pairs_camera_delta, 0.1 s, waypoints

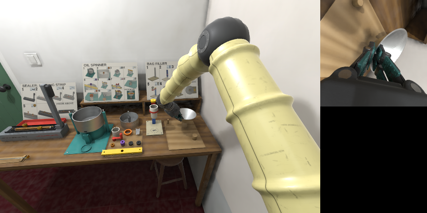R 134 77 944, 49 50 71, 65 -75 8, 7. Camera 666, 0 -85 -52

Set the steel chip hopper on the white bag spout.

position x=+0 y=-43 z=-26 rotation rx=-0.2 ry=-0.1 rz=+0.0 grip=-7
